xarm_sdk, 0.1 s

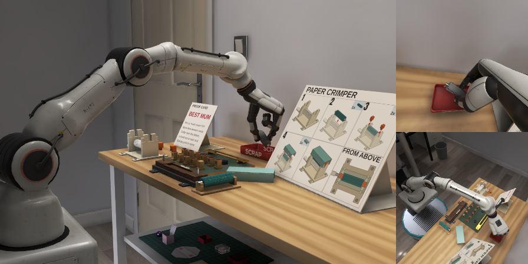R 901 182 74, 9 19 -98, 92 -38 0, 11, tips 22 44 177, 22 87 178, 9 64 89, -15 61 79, -31 60 72. Camera -122 -1044 365, 51 84 -17, 85 -52 -1
arm.set_servo_cartesian([900.6, 181.8, 73.7, 179.8, -12.3, 67.5])
arm.set_gripper_position(66)
arm.move_thumb(22.3, 43.8, 176.7)
arm.move_index(22.2, 87.3, 177.9)
arm.move_middle(9.3, 64.2, 88.5)
arm.move_ring(-14.6, 61.0, 79.4)
arm.move_little(-31.1, 59.7, 71.8)

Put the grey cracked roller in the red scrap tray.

arm.set_servo_cartesian([905.1, 186.5, 56.1, 179.8, -12.2, 68.4])
arm.set_gripper_position(0)
arm.move_thumb(24.3, 59.6, 172.6)
arm.move_index(24.1, 73.9, 173.8)
arm.move_middle(9.3, 63.8, 88.7)
arm.move_ring(-15.0, 61.4, 79.1)
arm.move_little(-30.4, 59.7, 71.8)
